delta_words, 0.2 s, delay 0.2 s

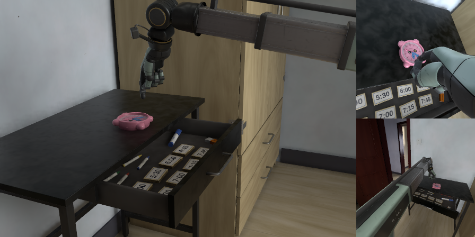R -73 287 1043, 12 96 -26, -40 29 87, 0, tips 33 78 95, 29 110 121, 6 40 64, -10 38 58. Camera 521, -1 33 94, 100 2 0

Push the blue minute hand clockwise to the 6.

R left 7 down 33 away 72 tipnear 2 ccw 1 tipright 1t500500500i500501500m500500500r500500500
